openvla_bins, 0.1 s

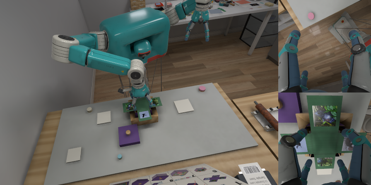R 12 46 795, 12 66 74, 58 -65 49, 98, tips 0 -57 124, 56 0 123, 0 55 123, -55 0 124. L 314 -317 830, 9 69 72, -87 41 -29, 126, tips 0 73 123, 73 0 123, 0 -73 123, -73 0 123. Base. Camera 729, -9 -69 -72

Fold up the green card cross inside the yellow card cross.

128 128 128 128 128 128 201 128 128 128 128 128 128 128 128 128 128 128 128 128 128 128 128 128 128 255 128 128 128 128 128 128 128 128 128 128 128 128 128 128 128
